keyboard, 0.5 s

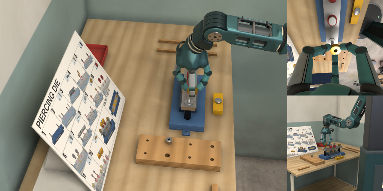R 150 903 1072, 7 100 -6, 81 -9 -57, 26, tips 0 -21 151, 20 11 152, -18 10 151. Base. Camera 1849, 0 66 76, 100 0 0

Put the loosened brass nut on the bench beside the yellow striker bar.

> d36 f7 s5 k3 e54 j9 x15
